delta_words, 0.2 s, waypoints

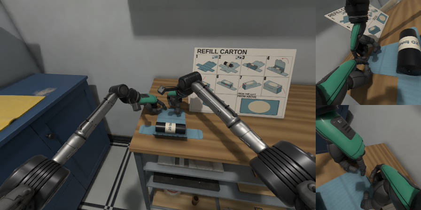R 67 417 504, 2 100 -6, -31 6 95, 26, tips 16 19 106, 16 76 108, 6 44 75, -10 40 66, -21 39 60. L -28 431 495, 16 98 11, -82 19 -54, 0, tips 33 -78 95, 28 -110 121, 6 -41 64, -10 -38 59, -22 -37 55. Base. Camera 427, -1 61 79, 100 2 0

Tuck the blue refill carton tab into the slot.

R right 1 down 3 away 12 close 1t500500500i500499499m500500500r500500500l500500500 L left 2 down 12 near 1 tipnear 1 tipleft 2t500499499i498513504m500500500r500500500l500500500
